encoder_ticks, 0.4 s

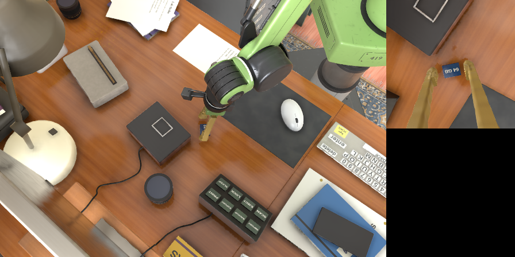R joints 68 41 159 -3 82 30, 262 -591 34, -2 -16 -99, -99 13 0, 52. Torso joints 251. Camera 647 -685 987, -37 6 -93, 15 99 1
2823,2512,3855,2008,2977,2385,52,251

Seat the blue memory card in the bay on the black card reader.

2824,2543,3879,2008,2978,2383,52,251
